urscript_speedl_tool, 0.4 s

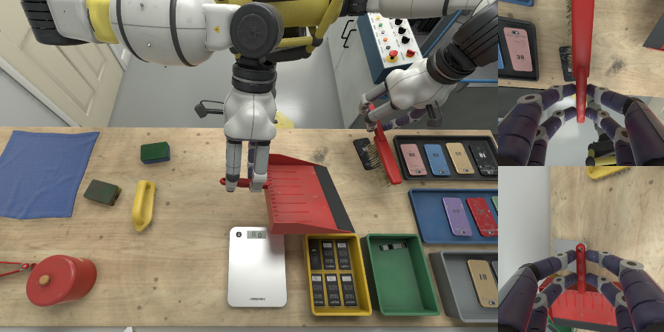R -12 575 221, -9 85 -51, -7 51 86, 16, tips 29 -20 234, 29 21 234, -29 21 234, -29 -20 234. L 411 628 451, -11 98 15, -99 -9 -12, 16, tips 29 20 233, 29 -21 234, -29 -20 234, -29 21 233. Camera 784, 1 91 41, 100 -1 0

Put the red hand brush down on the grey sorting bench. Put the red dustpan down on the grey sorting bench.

speedl(in_tool([0.096, 0.208, 0.053, -0.50, -0.15, 0.07]), a=5) # right
rq_move(254) # right
set_thumb([0.000, 0.000, 0.000]) # right
set_index([0.000, 0.000, 0.000]) # right
set_middle([0.000, 0.000, 0.000]) # right
set_ring([0.000, 0.000, 0.000]) # right
speedl(in_tool([0.065, 0.082, 0.070, 0.01, 0.00, 0.05]), a=5) # left
rq_move(254) # left
set_thumb([0.000, 0.000, 0.000]) # left
set_index([0.000, 0.000, 0.000]) # left
set_middle([0.000, 0.000, 0.000]) # left
set_ring([0.000, 0.000, 0.000]) # left
